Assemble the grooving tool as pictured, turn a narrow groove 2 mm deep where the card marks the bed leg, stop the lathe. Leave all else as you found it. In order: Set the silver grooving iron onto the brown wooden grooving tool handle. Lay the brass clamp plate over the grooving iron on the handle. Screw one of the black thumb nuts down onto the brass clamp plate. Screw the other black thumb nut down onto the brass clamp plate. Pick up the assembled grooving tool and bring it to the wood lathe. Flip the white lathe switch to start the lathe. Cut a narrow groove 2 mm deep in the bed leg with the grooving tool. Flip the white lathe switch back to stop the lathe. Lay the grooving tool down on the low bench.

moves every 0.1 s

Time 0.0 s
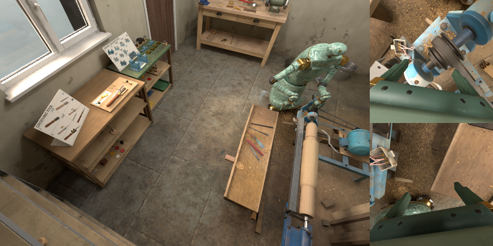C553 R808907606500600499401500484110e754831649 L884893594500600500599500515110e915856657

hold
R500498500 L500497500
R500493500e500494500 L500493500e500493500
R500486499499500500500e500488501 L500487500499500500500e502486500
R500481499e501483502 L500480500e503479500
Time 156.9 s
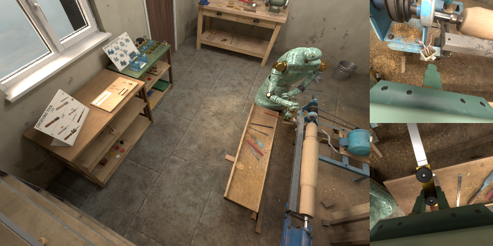C553 R781894559492600504456500410024e744854615 L823901597561571464449500414000e853865653

hold
hold
hold
hold
hold
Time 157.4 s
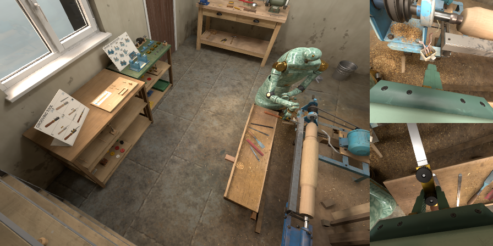C553 R781894559492600504456500410024e744854615 L823901597561571464449500414000e853865653

hold
hold
hold
hold
hold
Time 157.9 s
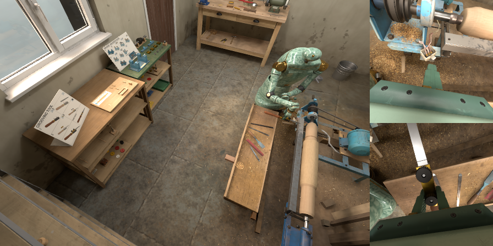C553 R781894559492600504456500410024e744854615 L823901597561571464449500414000e853865653

hold
hold
hold
hold
hold
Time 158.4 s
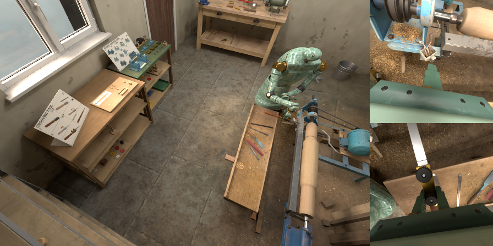C553 R781894559492600504456500410024e744854615 L823901597561571464449500414000e853865653

hold
hold
hold
hold
hold
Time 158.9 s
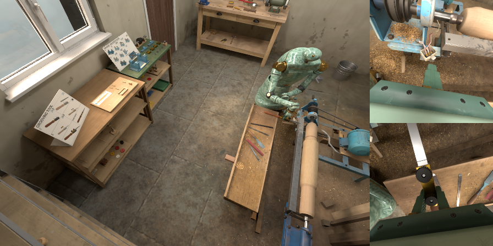C553 R781894559492600504456500410024e744854615 L823901597561571464449500414000e853865653

hold
hold
R502498499 L503503498
R503500497 L508508494e507501496
R505502494 L514516488e514502490
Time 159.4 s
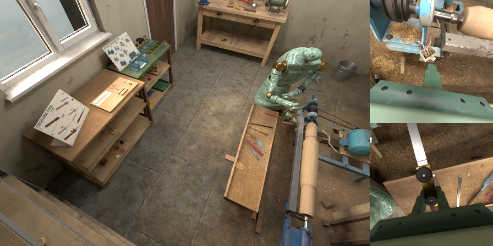C553 R781895558492600504456500410024e745854615 L825904595561571464449500414000e854865652

R507503492500499502500 L518522485e520501483
R508504490 L521525483
R508504490501500502500 L522525482
R508504490 L521526482
R508504491 L520525483
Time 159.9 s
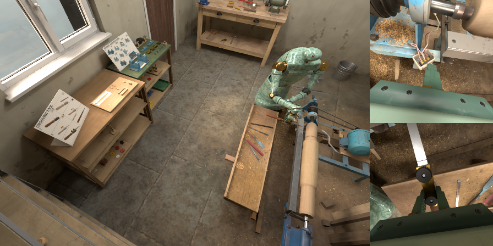C553 R786899553490599505457500410024e751851611 L837918586561570464449501414000e864865641

R508503491500500502500 L516523487
R508504491 L511522491
R509504490 L505518496
R508503490500500502500 L502514499
R508503490 L500512501
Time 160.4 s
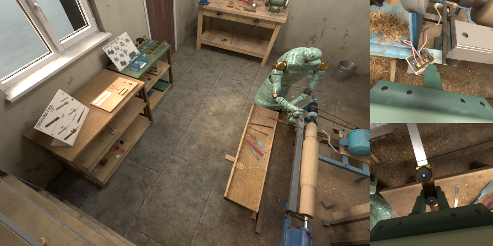C553 R790903547488599505457500410024e757847606 L841928582561570464449501414000e866863635

R508503491501500502500 L499510500
R506503493 L499509500
R504503495 L501509501
R503502497 L501508501500500501500
R502501499 L500505501
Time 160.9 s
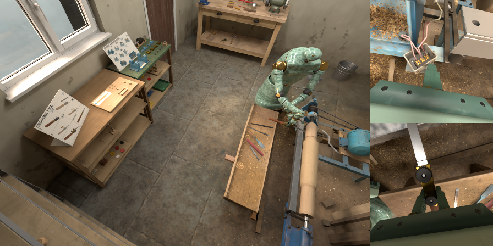C553 R793906544488599506457500410024e762843603 L841933582561570464449500414000e864862634

R501502500
R500503500
R499503500 L500503501
R500501500
R500501501
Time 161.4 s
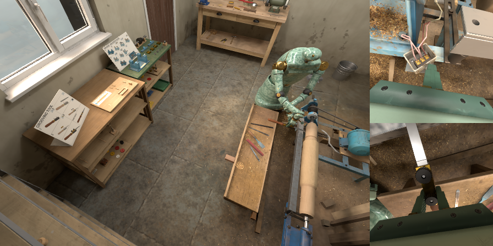C553 R793909544488599506457500410024e763843603 L841933582561570464449500414000e864862634

hold
R500498500
hold
hold
hold
